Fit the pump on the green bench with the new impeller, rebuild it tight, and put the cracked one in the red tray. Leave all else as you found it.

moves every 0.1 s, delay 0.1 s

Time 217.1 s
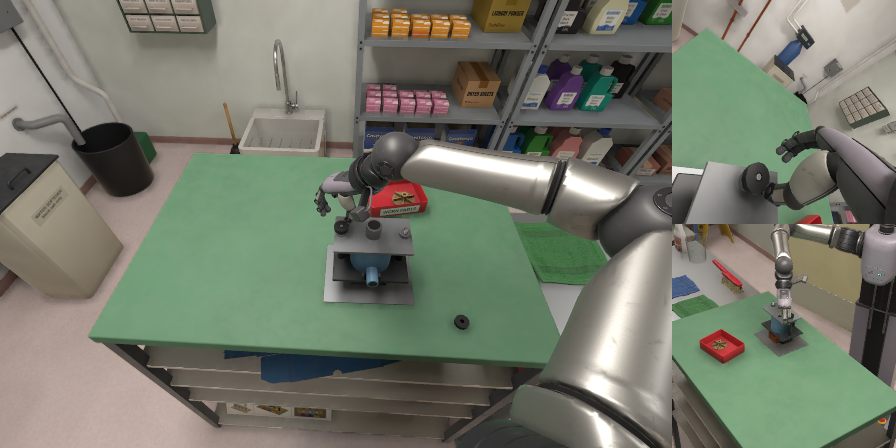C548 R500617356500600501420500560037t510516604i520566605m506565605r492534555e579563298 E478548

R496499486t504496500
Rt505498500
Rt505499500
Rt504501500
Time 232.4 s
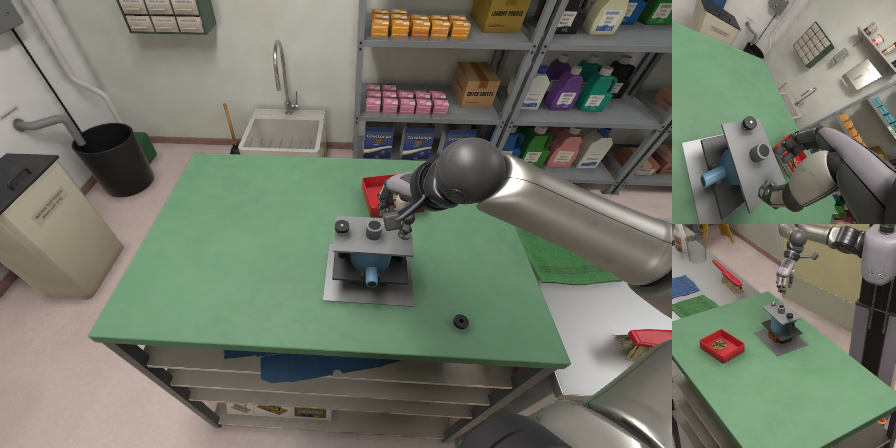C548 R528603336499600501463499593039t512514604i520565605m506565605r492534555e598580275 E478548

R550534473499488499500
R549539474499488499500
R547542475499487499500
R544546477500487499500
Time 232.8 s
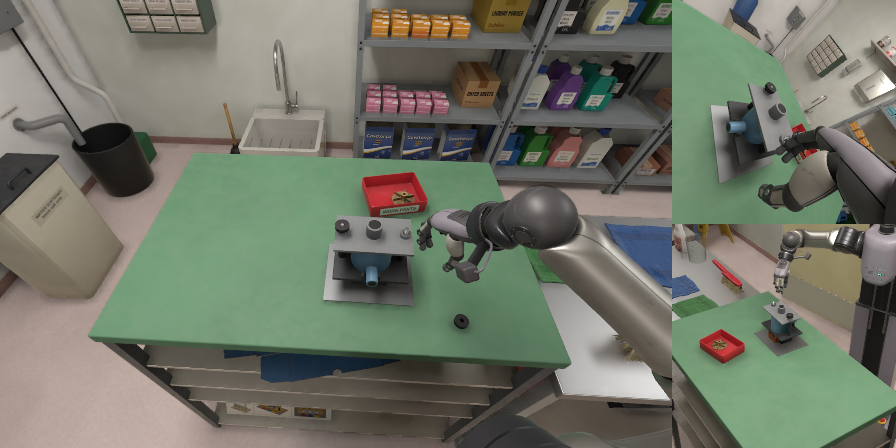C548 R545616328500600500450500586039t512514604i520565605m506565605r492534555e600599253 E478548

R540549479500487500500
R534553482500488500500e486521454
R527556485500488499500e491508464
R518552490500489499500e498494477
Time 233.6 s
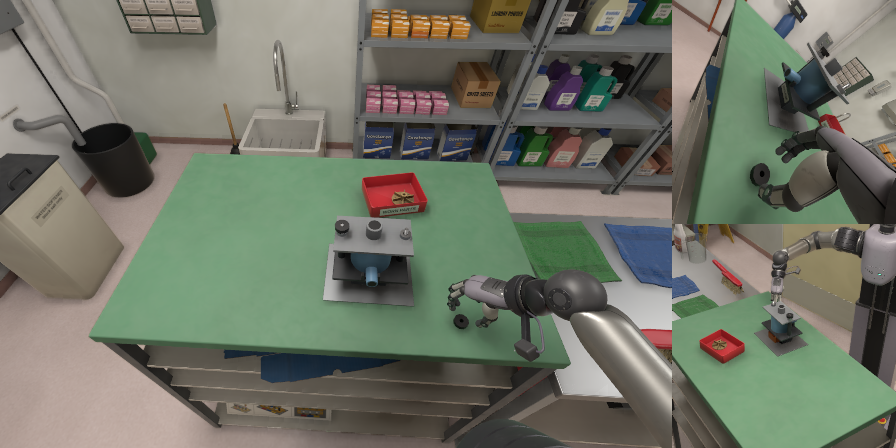C548 R561645320500600500432500573039t512514604i520565605m506565605r492534555e597602233 E478548

hold
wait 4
R499499501
hold
hold
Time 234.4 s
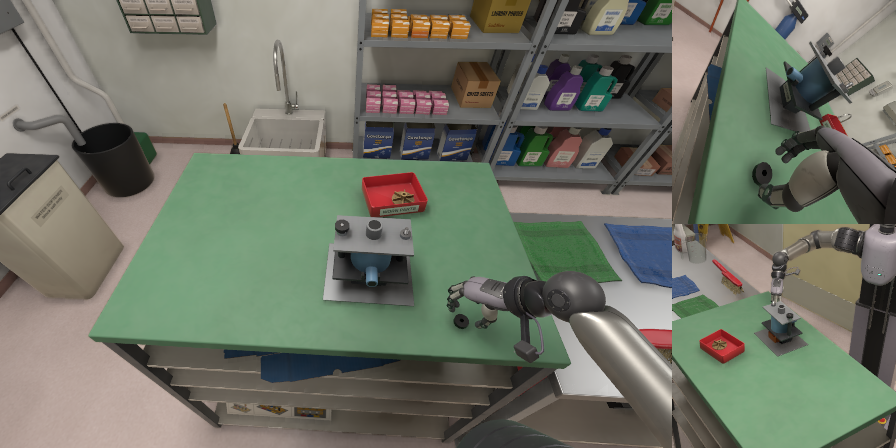C548 R561645320500600500431499572039t512514604i520565605m506565605r492534555e598602233 E478548

hold
R498504501
R498509501
R498514502
R499516501
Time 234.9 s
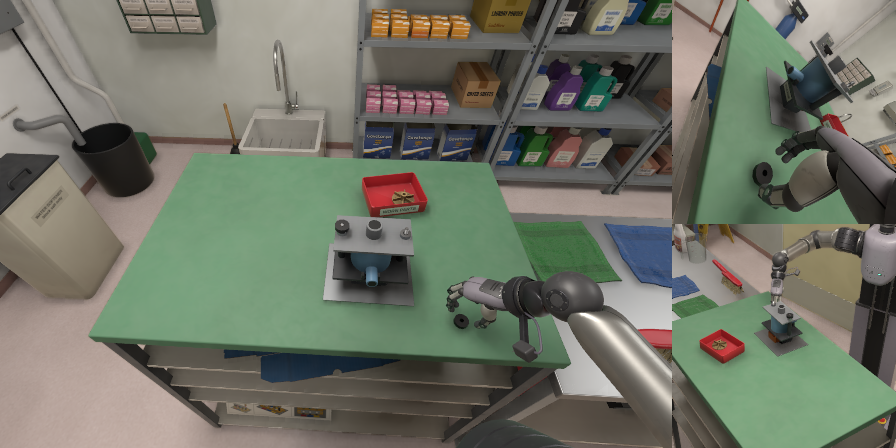C548 R561647320500600500431500572039t512514604i520565605m506565605r492534555e598602234 E478548

R499515501
R499513500
R499508500
hold
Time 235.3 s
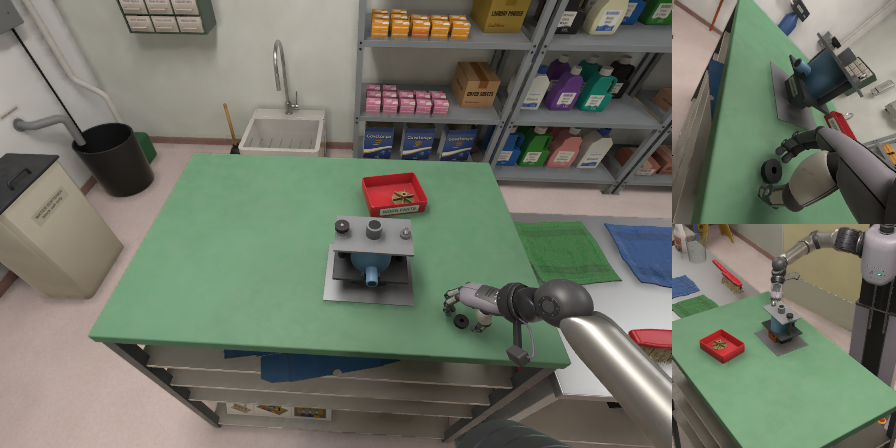C548 R561652320499600500431499572039t512514604i520565605m506565605r492534555e598602234 E478548

hold
hold
Rt500504500i500496500m500495500
R499500500t500505500i500495500
Ri500495500m500494500
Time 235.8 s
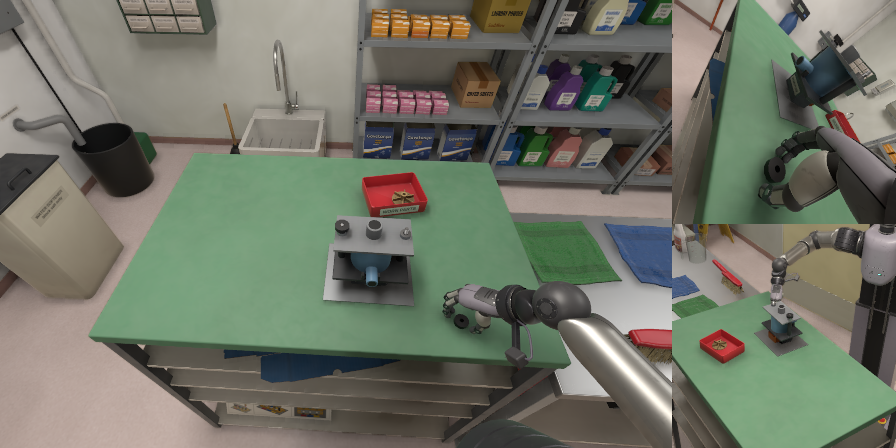C548 R561653320500600500431499572035t512515604i520563605m505562606r492534555e598602234 E478548

Rt500504500i500495500m500494500
Rt500504500i500495500m500494500
Rt500504500i500495500m500494500
Rt500504500i499495500m500494500
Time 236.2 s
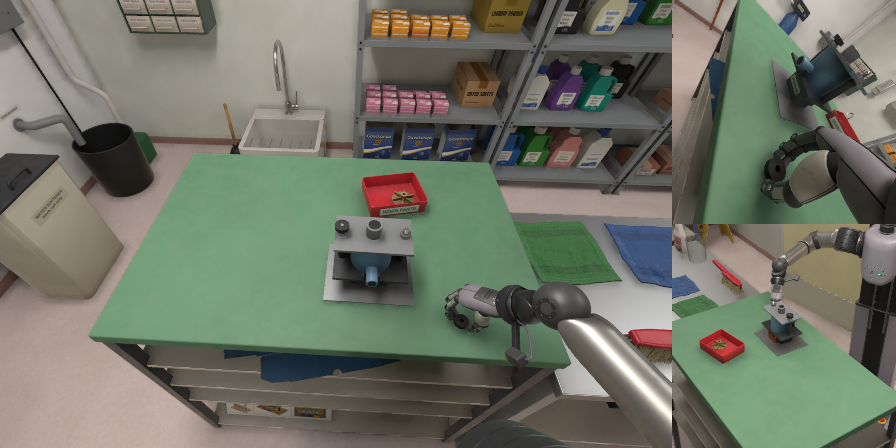C548 R561653320500600500431499572024t512520604i520557605m505555606r492534555e598602234 E478548

Rt500499500m500500499
Rt500505499i499498499m500498498
Rt501510498i500497499m500496498r500500498
Rt501514496i500496498m499494498
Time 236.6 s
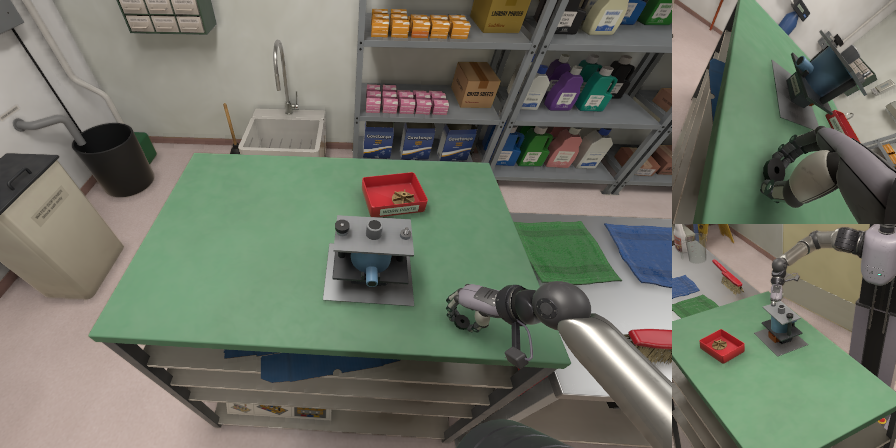C548 R561653320500600500431499572022t512519605i520554605m506554605r492534555e598602234 E478548

Rt501513497r500500497
Ri499494498m500494498
Rr500500498
Rr500500498
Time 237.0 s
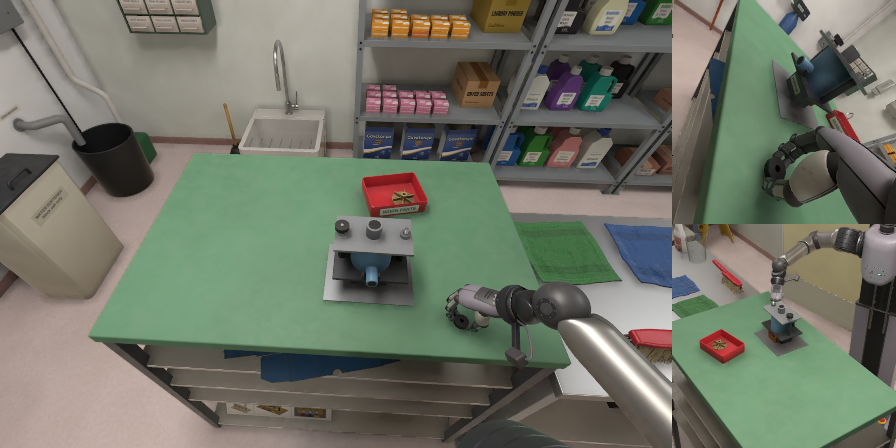C548 R561653320500600500431499572020t513521604i520555605m505553605r492534552e598602234 E478548

hold
Ri499494499r500500498
R499495500500499500500
R499486500500496500500r500501498
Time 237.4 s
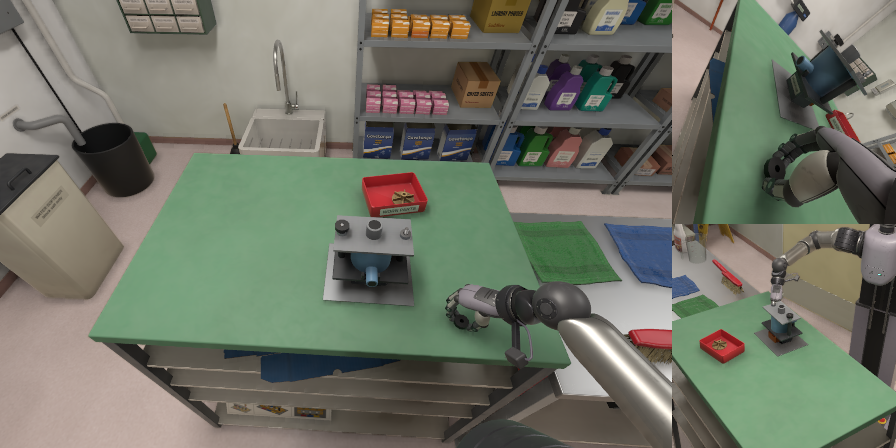C548 R561653320500600500431499572020t513521604i520555605m506553605r492534550e598602234 E478548

R497472501500492499500e502496506
R495458504500486500500e504495514
R492448507500481500500r500501498e506492523
R488442511500478500500e508488533
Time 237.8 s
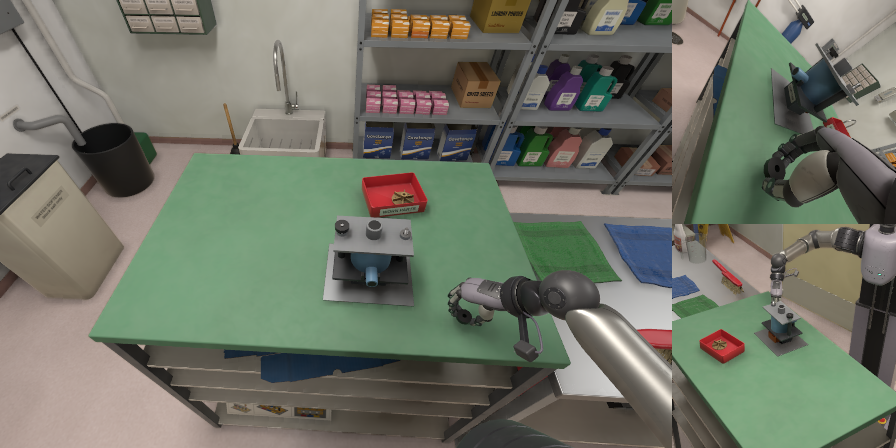C548 R560643321500600500424500565020t513521604i520555605m506553605r492535548e599600238 E478548

R484442516500477500500e509482542
R479444521500477500500e507479551
R474448525500477500500
R470451529500477500500
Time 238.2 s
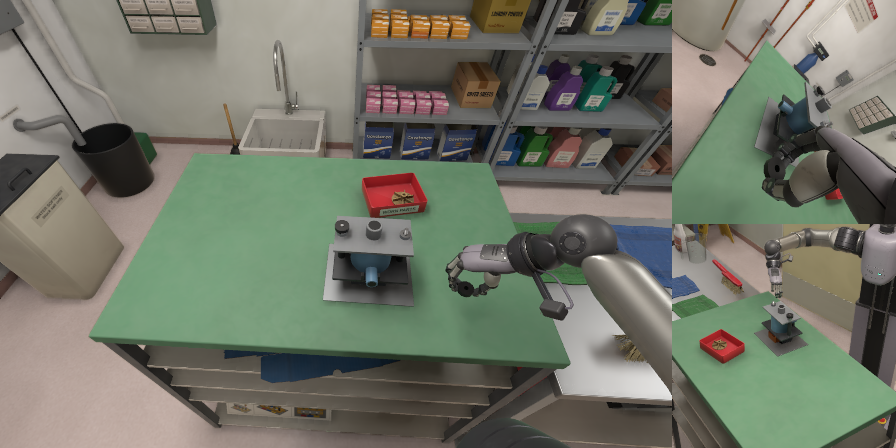C548 R555624326500600500409499542020t513521604i520555605m506553605r492536547e601594253 E478548

R467456532500477500500
R464462536500477500500
R461471538500478500500
R460480539500479500500
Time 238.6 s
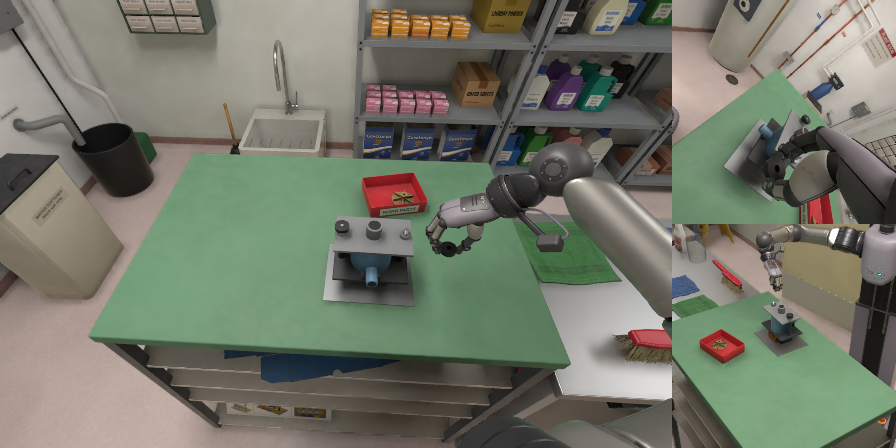C548 R544610337500600500401500516020t513521604i520555605m506553605r492536547e598580274 E478548

R464492534501481500500
R474503525501485500500
R484509514501490500500
hold
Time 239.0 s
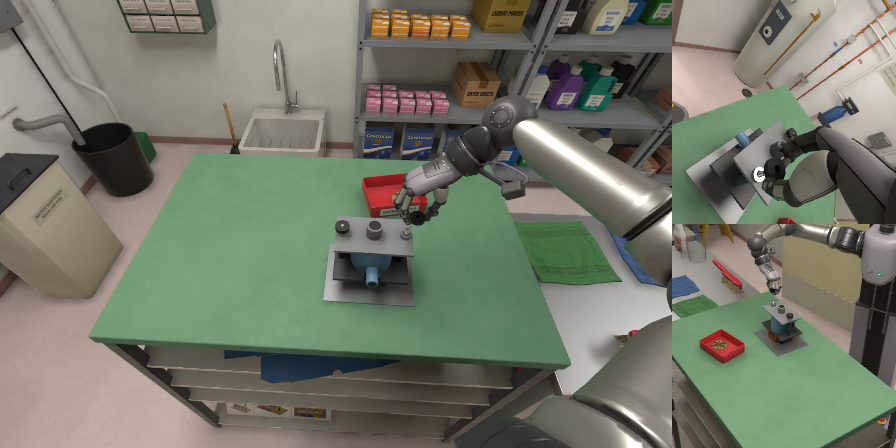C548 R534608348500600500400500494020t513521604i520555605m506553605r492536547e591569288 E478548

hold
hold
hold
hold
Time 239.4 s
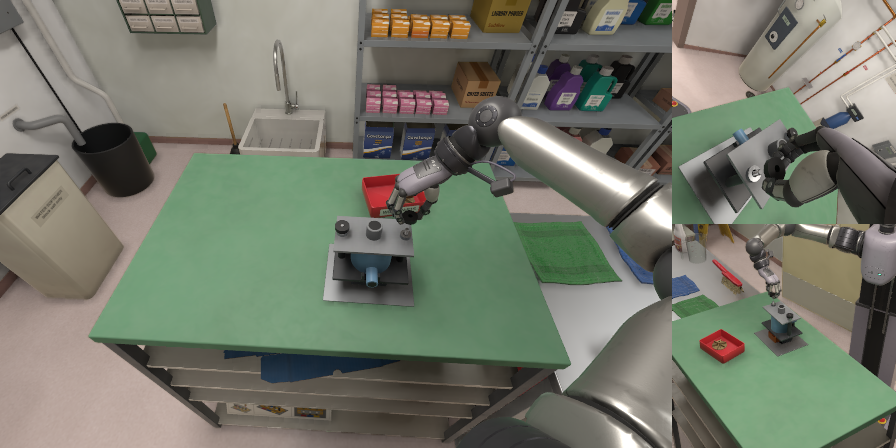C548 R532609349500600500400500492020t513521604i520555605m506553605r492536547e590568289 E478548

hold
hold
R500499498
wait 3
R499504499
R498509498
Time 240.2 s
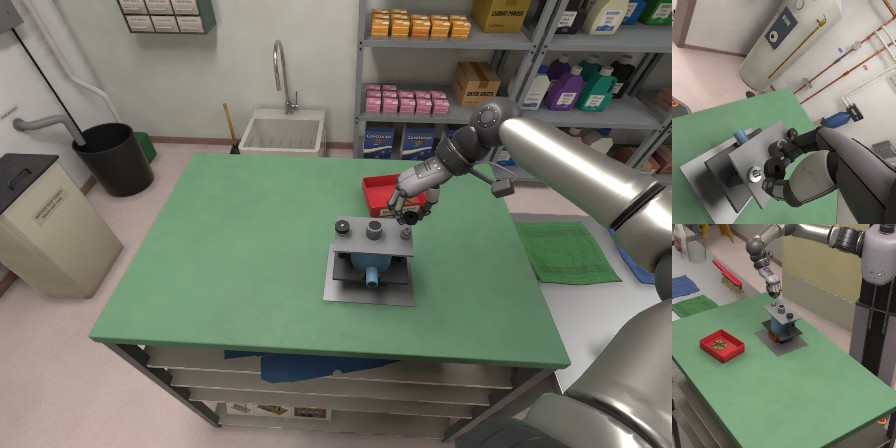C548 R533609349499600500400500492020t513521604i520555605m506553605r492536547e590569288 E478548

R498512498
R499512498
R499511499
R499510499
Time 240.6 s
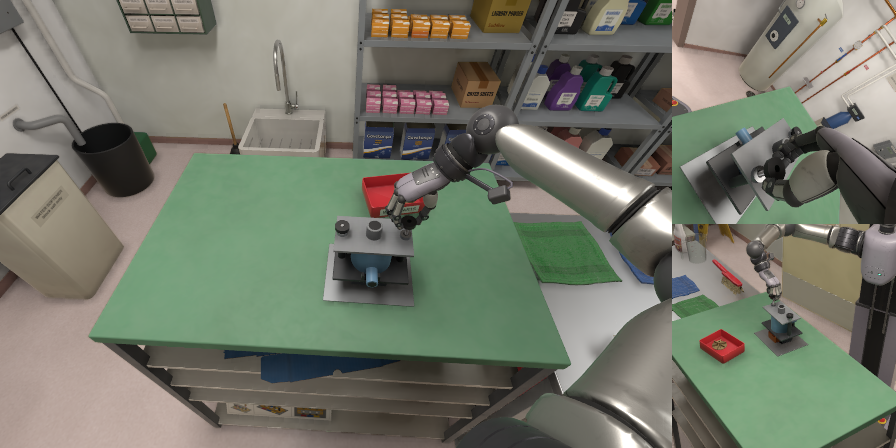C548 R532613349500600500400500492020t513521604i520555605m506553605r492536547e590569288 E478548

R499508500
R499507499
hold
R499502499
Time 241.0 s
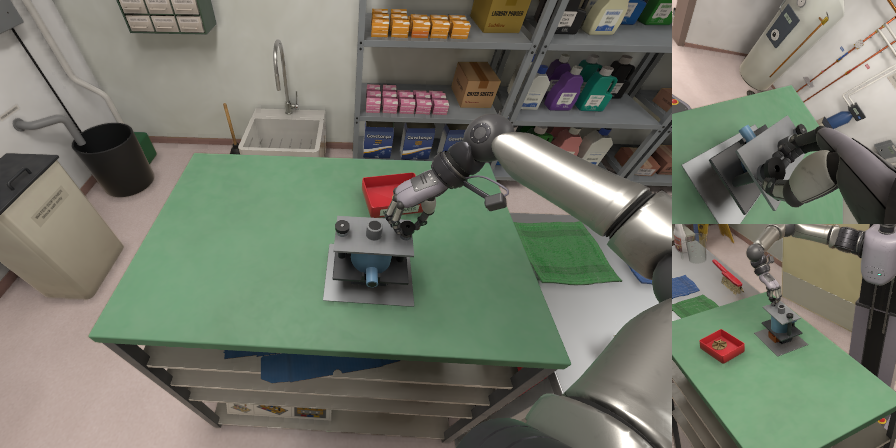C548 R532616349499600500400499492020t512521604i520555605m506553605r492536547e590570288 E478548

hold
hold
hold
R500500499500520500500
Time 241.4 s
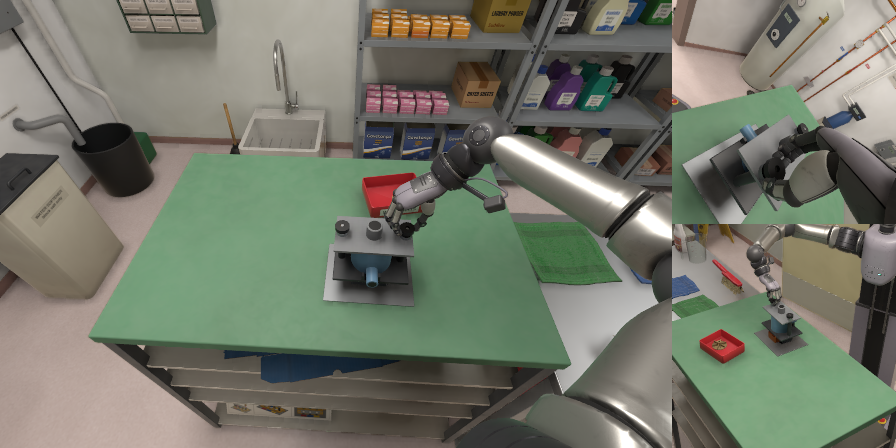C548 R532616349499600500400499492020t512521604i520555605m506553605r492536547e590570288 E478548

R500500499500540499500
R500500499500556500500
R500500499500560500500
R499500499500561501500
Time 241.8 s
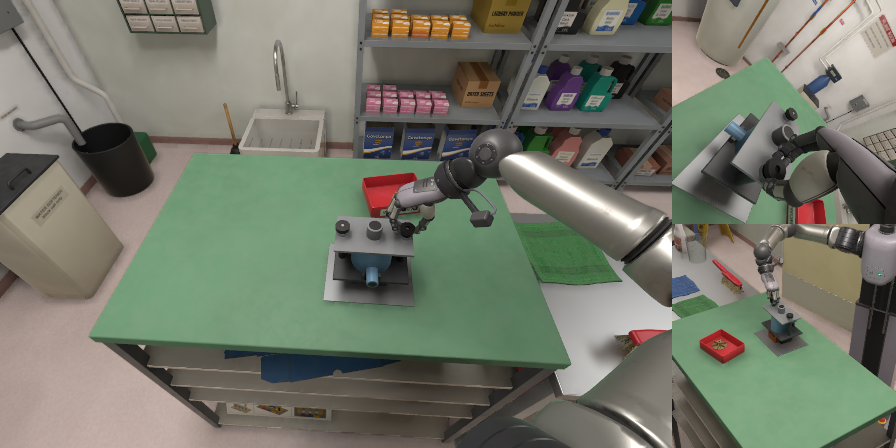C548 R533616349501600500410501544020t511522604i520555605m506554605r492536547e596576280 E478548

R499499499501558501500
R498499499501542501500
hold
R498499499500508500500
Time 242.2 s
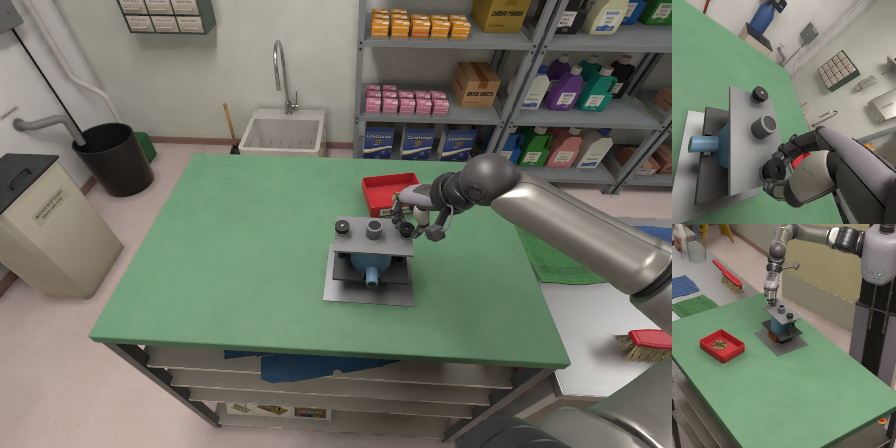C548 R532616349500600501445499583020t511521604i520554605m506554605r492536547e598579276 E478548

Rt504512497m499494498
hold
hold
Rt502506499i500497499m500497499
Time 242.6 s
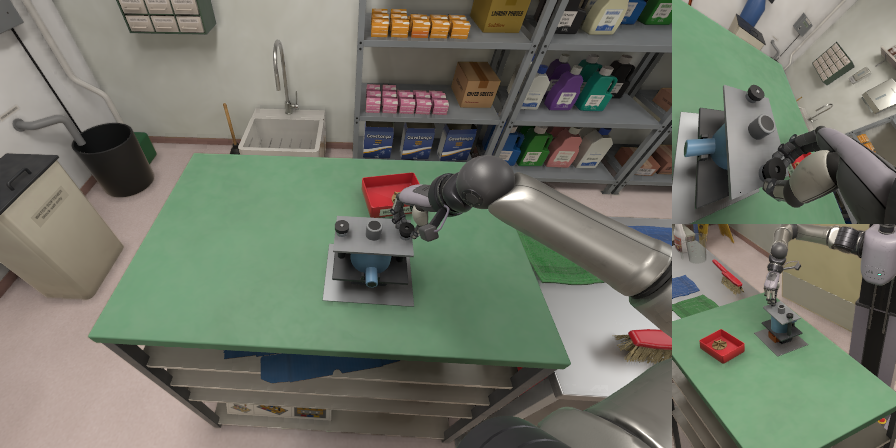C548 R532616349500600500446500584020t511521604i520554605m505554605r492536547e597579276 E478548

Rt499500500i500499500m501500500
Rt500499500i500501500m501502500
Rt500498500i500503500m500503500
Rt500497500i500504500m500504500
Rt501492500i500509500m500510500r500499502
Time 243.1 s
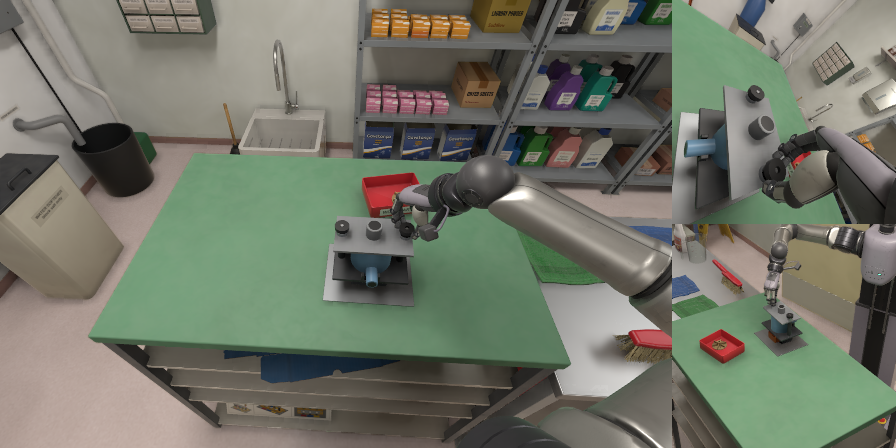C548 R532616349500600500446500584025t511519604i520557605m506556606r492536547e598579276 E478548

Rt501493500i500508500r500499504
R500500500t501496500r500499504
Rr500499505
Rt501501500r500499505
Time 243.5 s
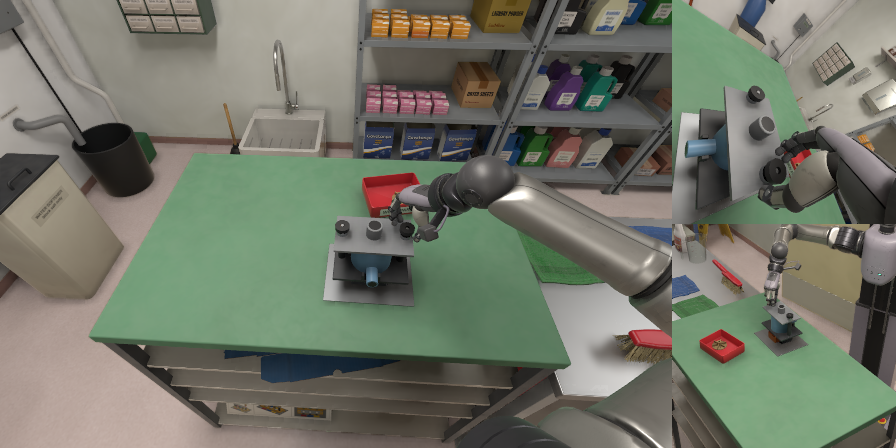C548 R532616349500600500446500584040t512512604i521565606m506565606r492535551e598579276 E478548

R498499502
R495499506i499500500
R490499506r500500501
R485499503
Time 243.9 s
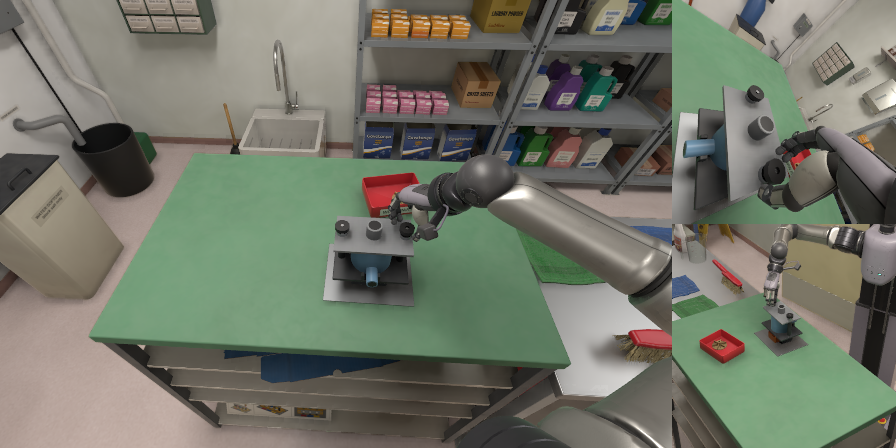C548 R532616350500600500446500584040t512513604i520565606m506566606r492534555e597577278 E478548

R482499502
R481499504
R483500510t502505500
R488500515t501506500
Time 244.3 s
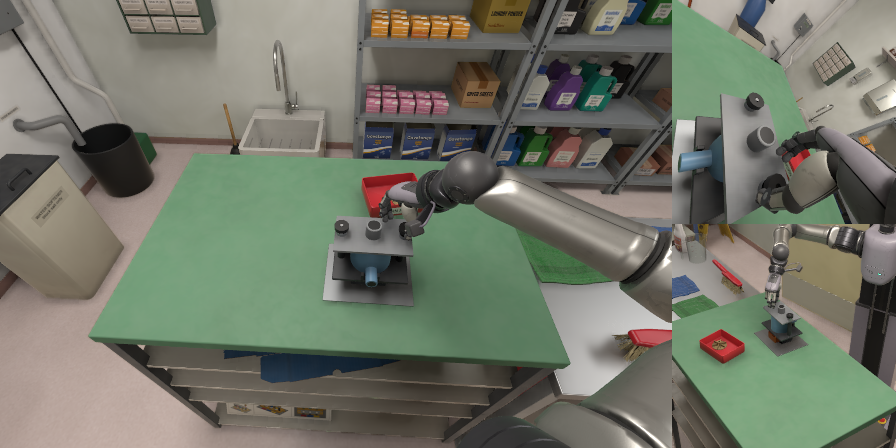C548 R526616351500600500446500584044t512509605i520565605m506566606r492534555e594574282 E478548

R495500518t500507500
R502500518t499507500
R509500515
R515500511t496503499
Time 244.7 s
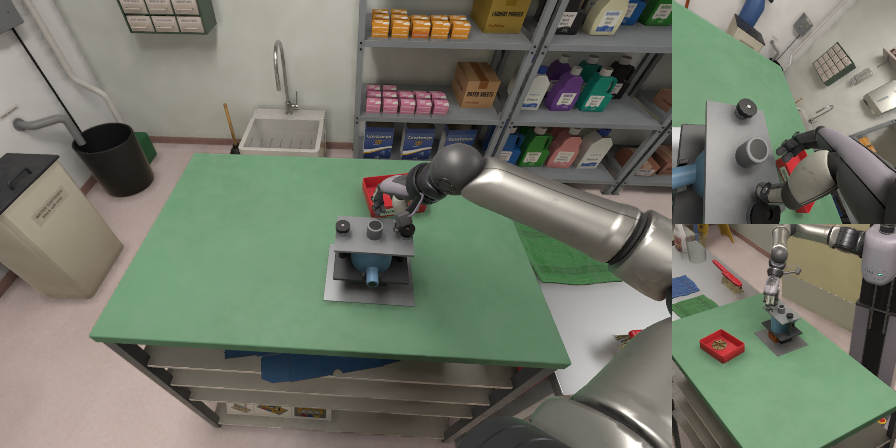C548 R525616356500600500446500584038t516515605i520565605m506566606r492534555e593571286 E478548

R518500503t496500499
R517499496
R514499489t498496500
R509499484
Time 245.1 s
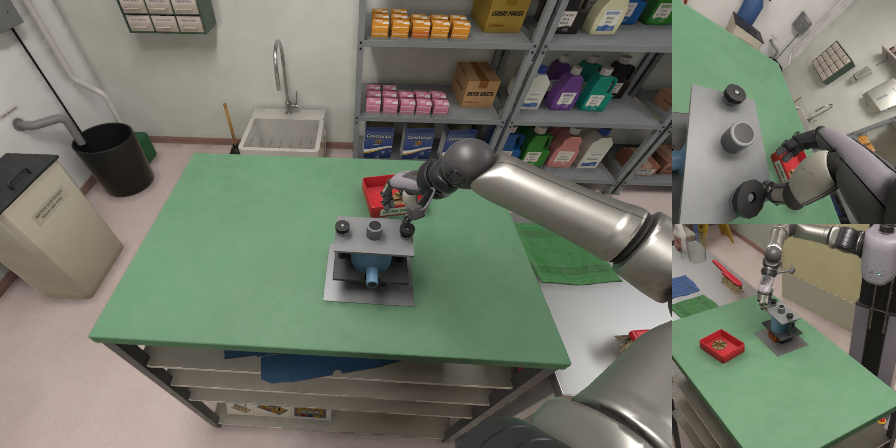C548 R531616358500600500446500584034t511519604i520565605m506566606r492534555e594574282 E478548

R503500481t500494501
R496499481t501493501
R489499484t503493501
R483499488
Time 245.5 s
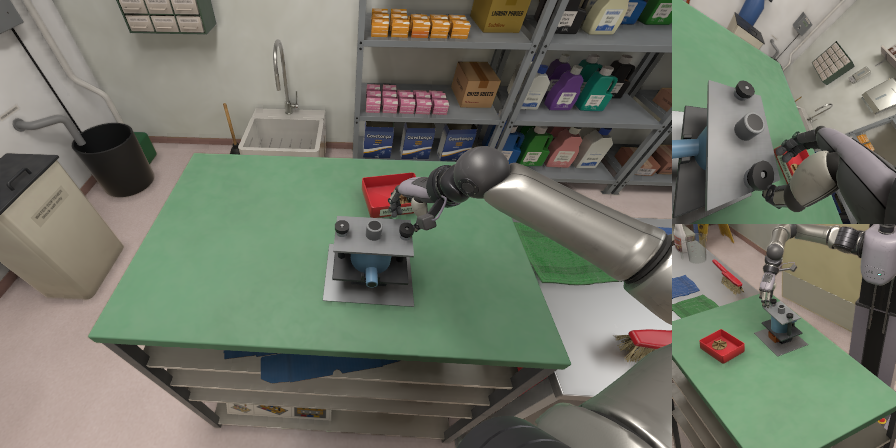C548 R532616352500600500446500584040t508513604i520565605m506566606r492534555e596577279 E478548

R480499495t506498501
R479500502
R483500510t505503500
R488500515t504505500
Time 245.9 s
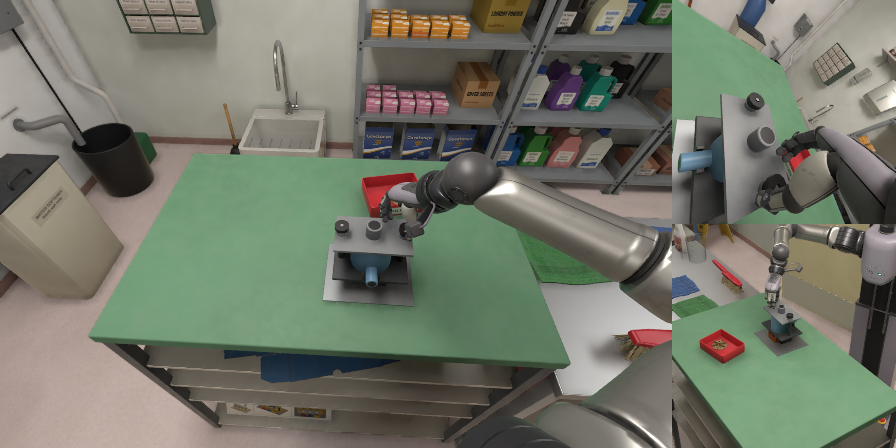C548 R526616351500600500446500584046t513507605i520565605m506566606r492534555e594574282 E478548

R496500518t502506500
R503500517t500505500
R509499514t498505499
R515500510t496504499
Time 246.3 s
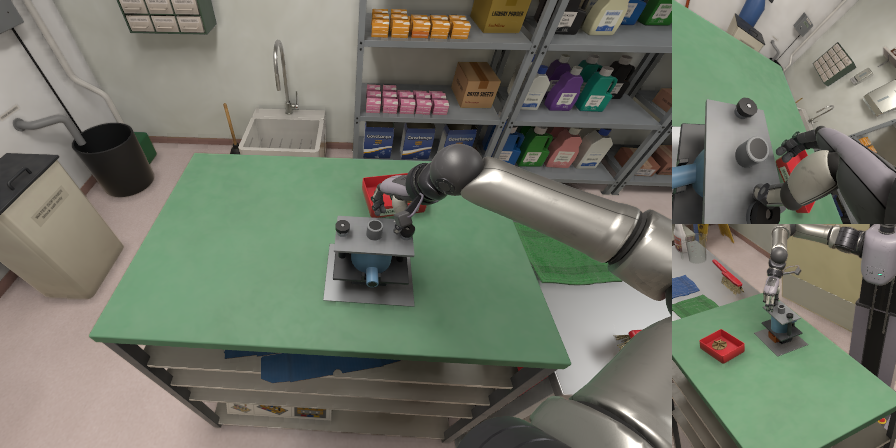C548 R525616356500600500446500584041t518512605i520565605m506566606r492534555e593571286 E478548

R518500504t494502499
R519500497t493499500
R516500489
R510500483t496494501
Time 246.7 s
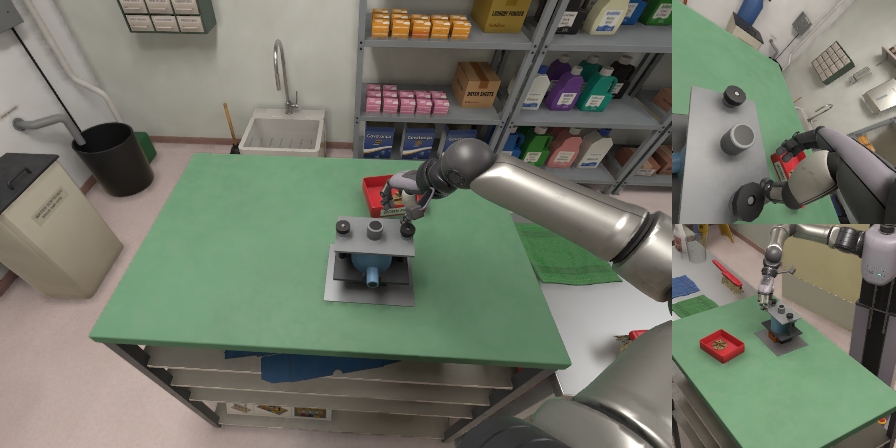C548 R531616358500600500446500584034t513519603i520565605m506566606r492534555e595574282 E478548

R503500480t498493501
R496499481t500493501
R489499484t502494501
R483499489t504495501
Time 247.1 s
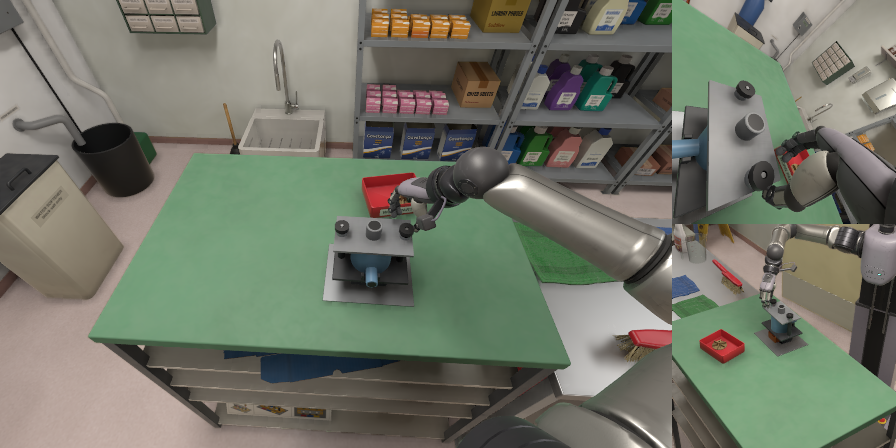C548 R532617352500600500446500584040t507513604i520565605m506566606r492534555e596577279 E478548

R480499495t506498500
R480500502t507500500
R483500509t506504500
R489500515t504506500
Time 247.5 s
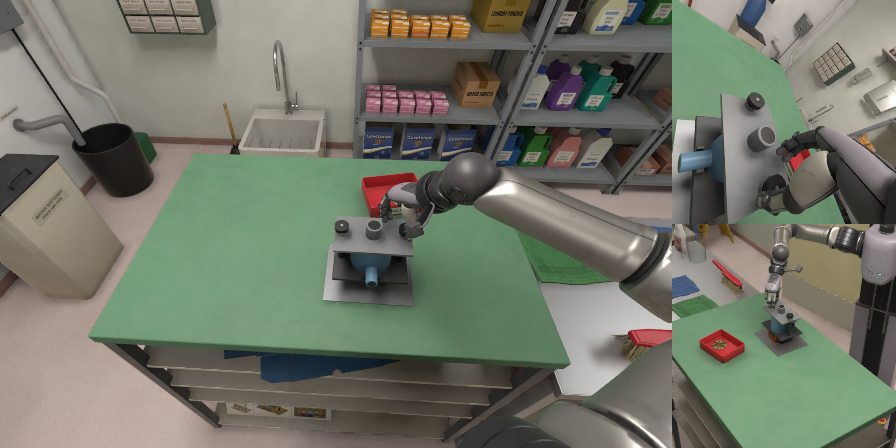C548 R526617351500600500446500584046t512507605i520565605m506566606r492534555e594574282 E478548

R495499518t502507500
R503500518t500506500
R509500515
R515500510t496504499
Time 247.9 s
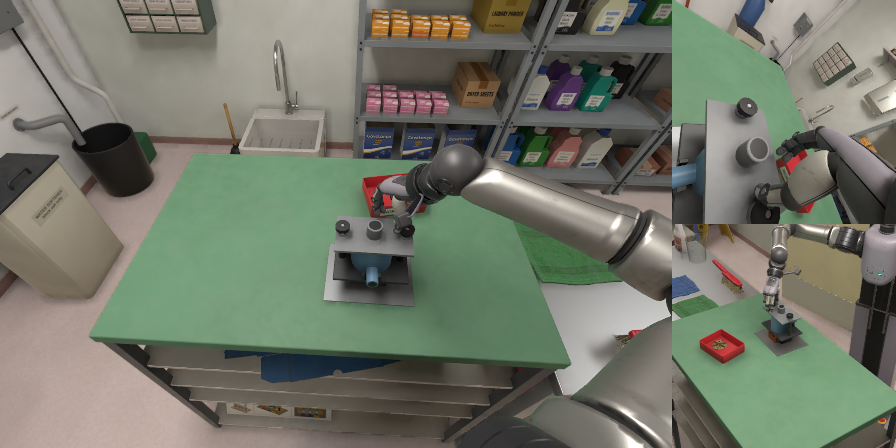C548 R525617357500600500446500584040t518513605i520565605m506566606r492534555e593571286 E478548

R518500503t495501499
R518500496t494499500
R515500493t495496500
R509500493t496494501
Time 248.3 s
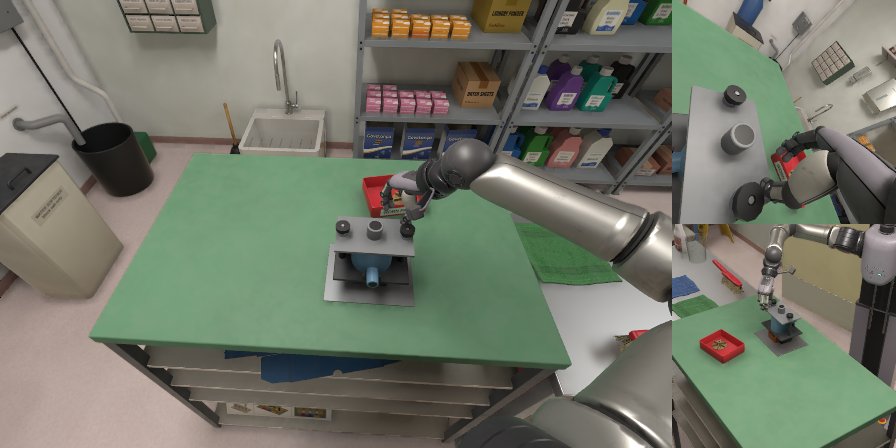C548 R531617358500600500446500584034t513519604i520565605m506566606r492534555e594573282 E478548

Rt498492501
Rt500493501
Rt501497500
Rt502500500
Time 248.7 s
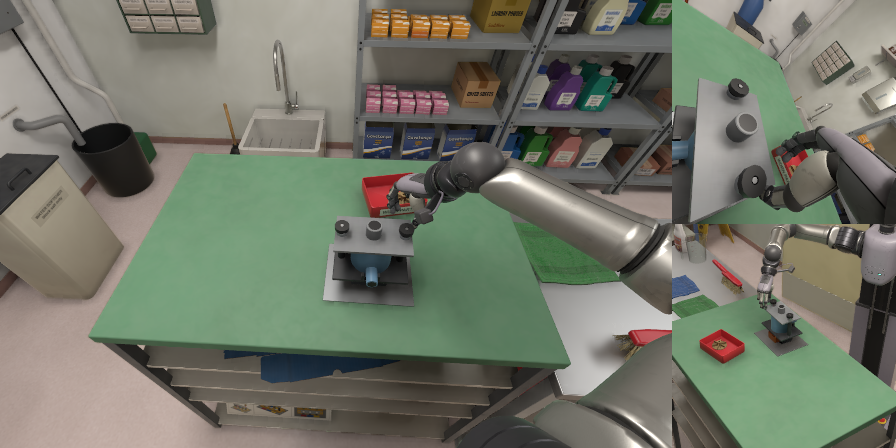C548 R532617357500600500446500584041t510512605i520565605m506566606r492534555e595574282 E478548

R499499498t502501500
R500499493t503501500
R501499488
R501499488
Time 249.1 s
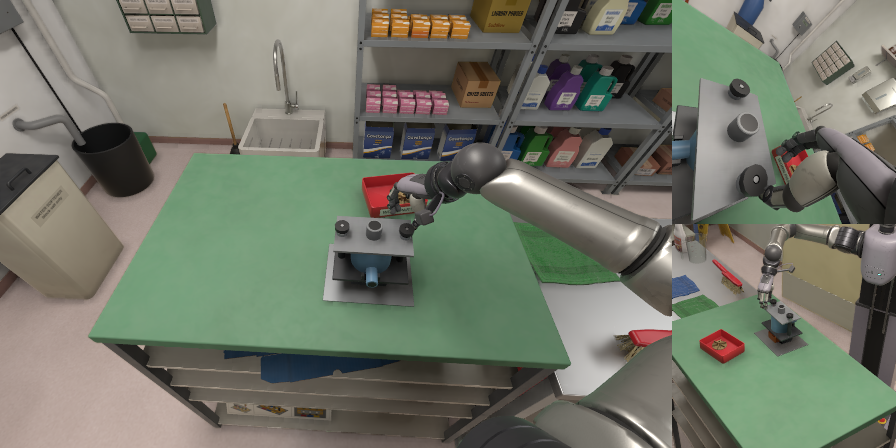C548 R533617355500600500446500584039t511514604i520565605m506566606r492534555e596575280 E478548

hold
R498499495t504498501
Rt505498501
hold
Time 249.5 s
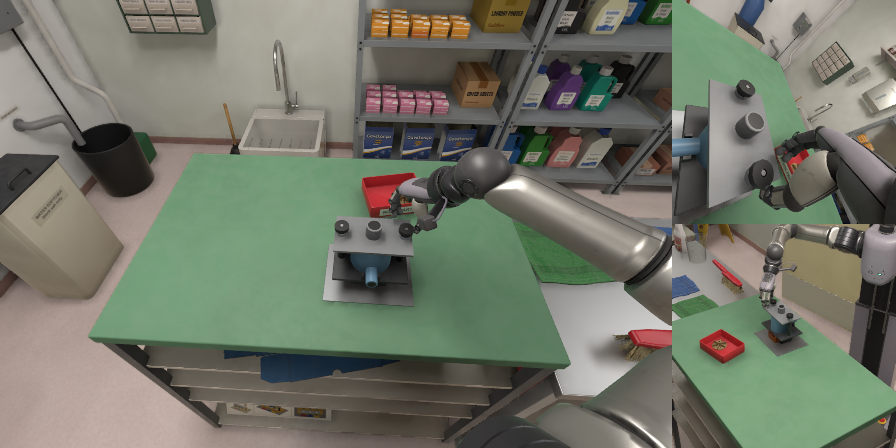C548 R533617353500600501446499584040t511513605i520565605m506566606r492534555e596577279 E478548

Rt505500500
hold
Rt505501500
R496500496t505501500
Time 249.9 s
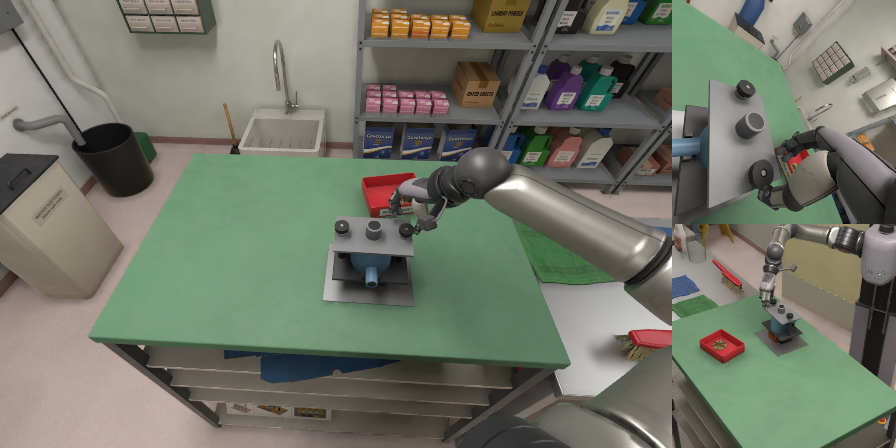C548 R533617353500600500446500584041t512512605i520565605m506566606r492534555e596577279 E478548

R493501492
R488501489t506501500
R483500490
R480500496t506504500
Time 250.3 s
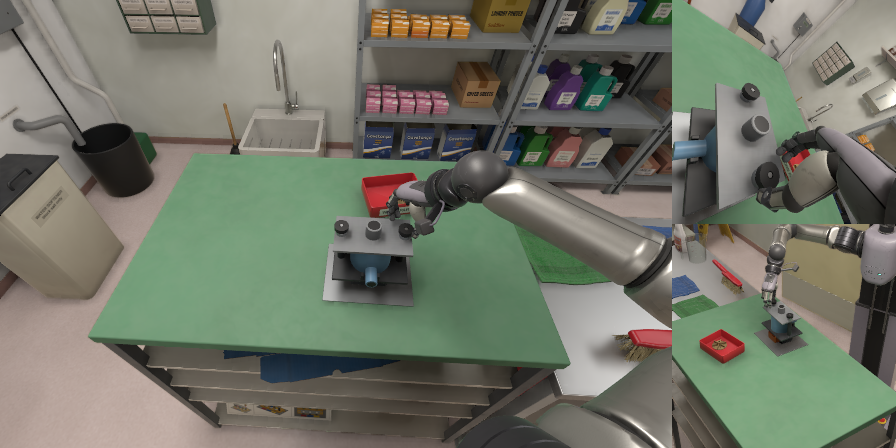C548 R529617351500600500446500584044t515509605i520565605m506566606r492534555e596577279 E478548

R480500503
R484500510t502506499
R489500515t499505499
R496500517t496500500
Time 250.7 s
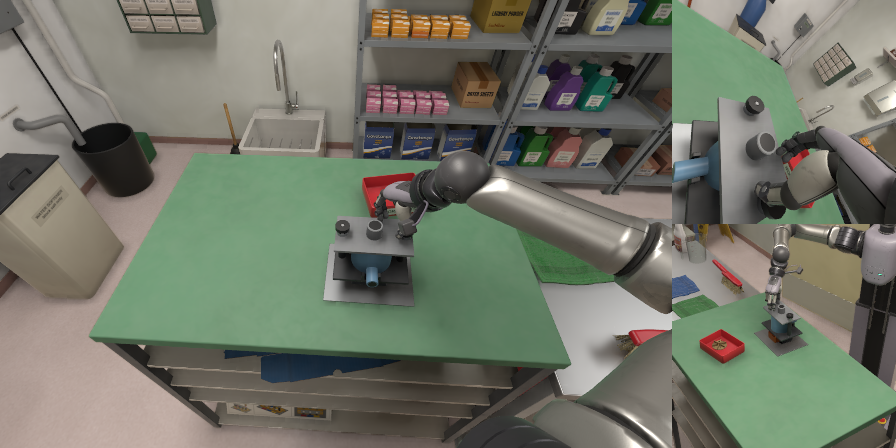C548 R525617354500600500446500584038t517515604i520565605m506566606r492534555e594573284 E478548

R503500517
R509500513t496498501
R515500509t495498500
R518500503
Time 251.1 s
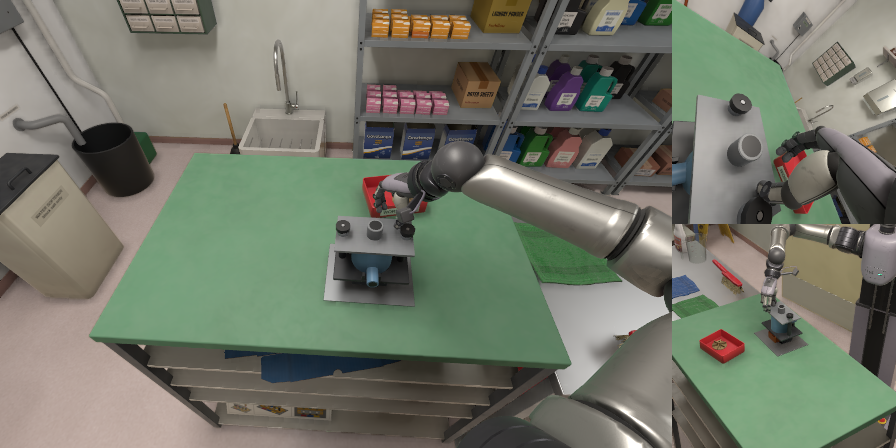C548 R527617358500600500446500584037t515516605i520565605m506566606r492534555e593571285 E478548

R519500496t495496500
R516500489t496495500
R510500483t498494500
R503499481t500494500
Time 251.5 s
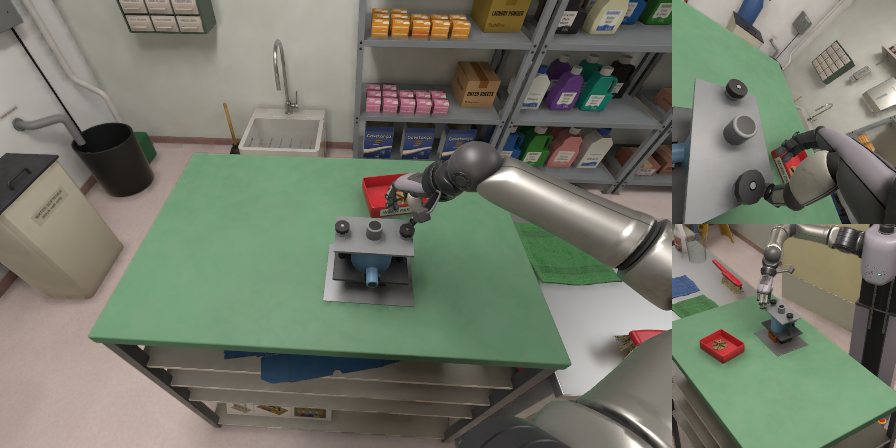C548 R532617356500600500446500584039t510514604i520565605m506566606r492534555e595575281 E478548

R496499481t501496500
R489499484
R483500488t503498501
R480499495t504499501
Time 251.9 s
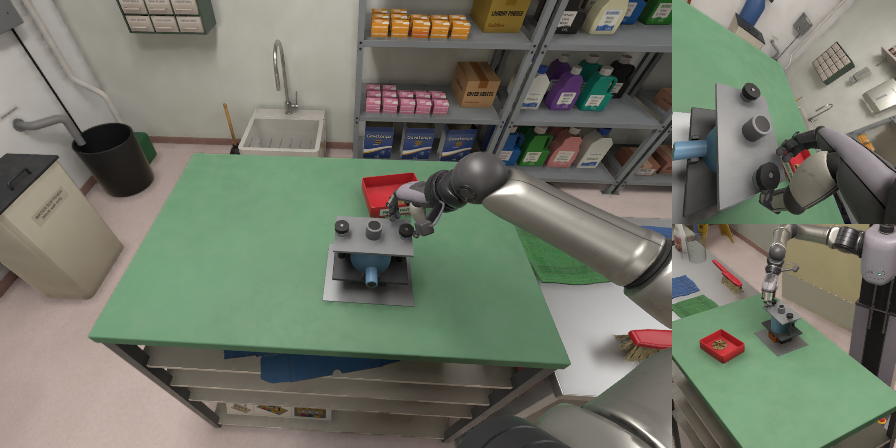C548 R530617351500600500446500584044t508509604i520565605m506566606r492534555e596577279 E478548

R479500502t505502501
R482500510t506505500
R488500516t503506500
R496500519t502507500
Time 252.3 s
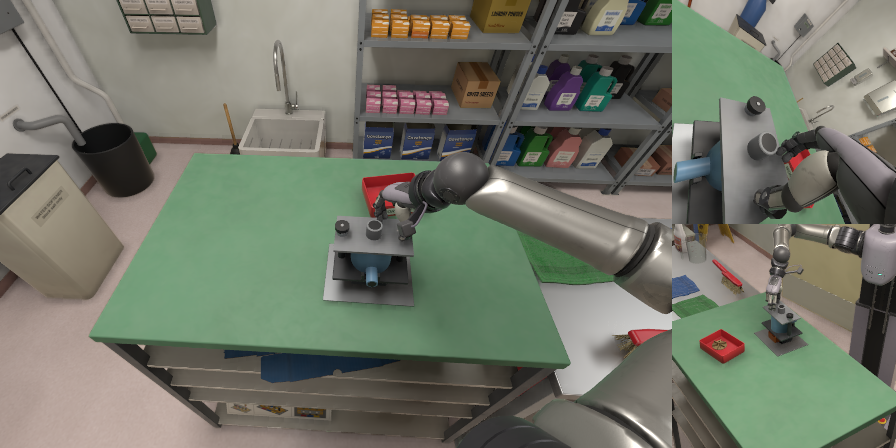C548 R525617353500600500446500584043t515510605i520565605m506566606r492534555e594572284 E478548

R503499518t500505500
R510500515t498504499
R515500510t497502499
R518500503
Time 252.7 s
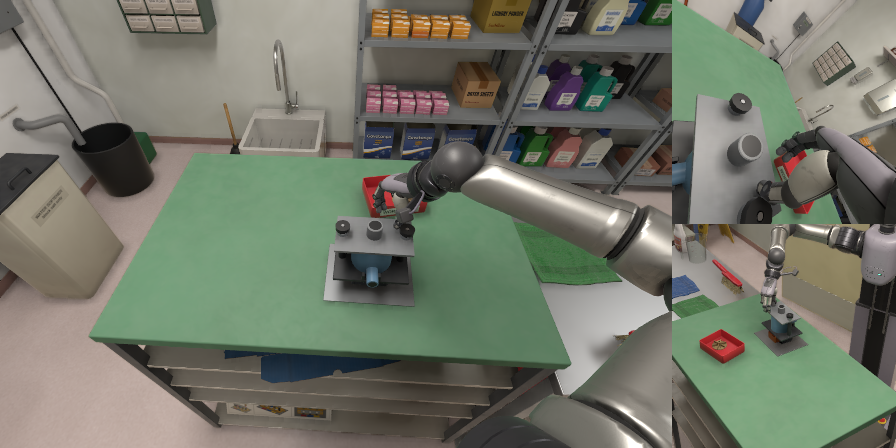C548 R527617358500600500446500584036t515517604i520565605m506566606r492534555e592571285 E478548

R519499496t497498500
R516499489t497496500
R510499483t498495500
R504500478t499494501
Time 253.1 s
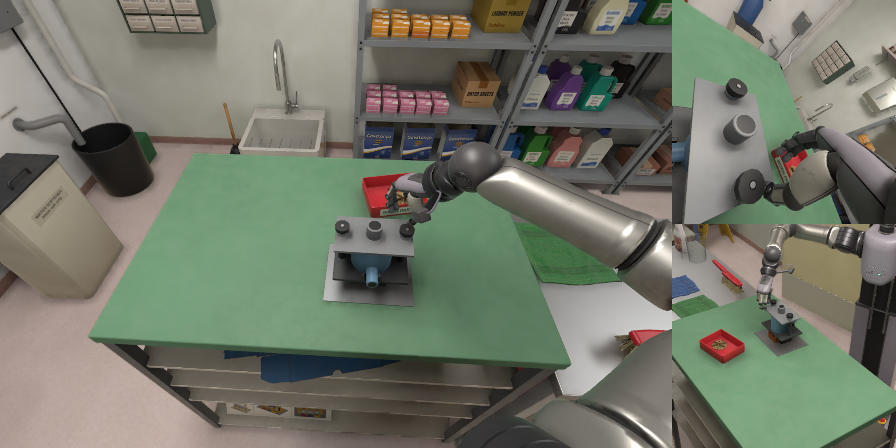C548 R533617356500600500446500584037t511516604i520565605m506566606r492534555e595575281 E478548

R500500473
R497501475t502495501
R497500483t503497500
Rt502500500
